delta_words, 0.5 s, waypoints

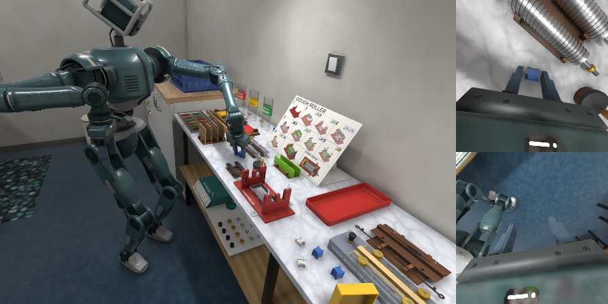R -379 418 714, 1 100 1, 12 1 -99, 66. L 84 583 1056, 16 97 20, 76 1 -65, 37. Base. Camera 597, 2 48 88, 100 -4 0

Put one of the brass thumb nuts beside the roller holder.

R right 0 L left 6 up 97 near 3 tipaway 0 open 1 B500500500
